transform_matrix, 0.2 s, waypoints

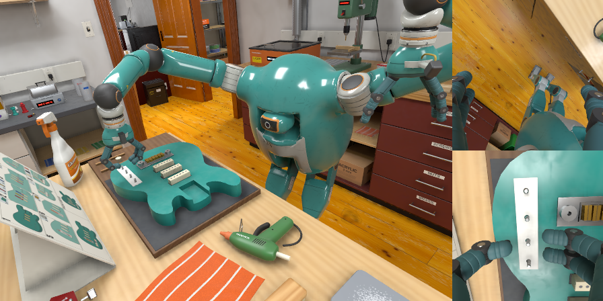R 580 -315 964, 0 -10 -99, -98 22 -2, 32, tips 0 -25 129, 12 23 130, -12 24 130. L 287 380 1134, 0 1 -100, 50 -87 0, 126, tips 0 75 145, 12 -74 147, -12 -74 147. Base. Camera 959 438 1397, -67 -57 -48, -60 79 -11
right matrix: -0.219 -0.976 -0.003 0.580 -0.971 0.218 -0.101 -0.315 0.099 -0.019 -0.995 0.964; gripper: 0.032; thumb: 0.000 -0.025 0.129; index: 0.012 0.023 0.130; middle: -0.012 0.024 0.130
left matrix: 0.867 0.498 0.000 0.287 0.498 -0.867 0.006 0.380 0.003 -0.005 -1.000 1.134; gripper: 0.126; thumb: 0.000 0.075 0.145; index: 0.012 -0.074 0.147; middle: -0.012 -0.074 0.147
base: 0.000 0.000 0.000

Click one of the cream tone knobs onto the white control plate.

right matrix: -0.219 -0.976 -0.003 0.580 -0.970 0.218 -0.107 -0.315 0.105 -0.021 -0.994 0.964; gripper: 0.046; thumb: 0.000 -0.035 0.139; index: 0.012 0.036 0.141; middle: -0.012 0.036 0.141
base: 0.000 0.001 0.000
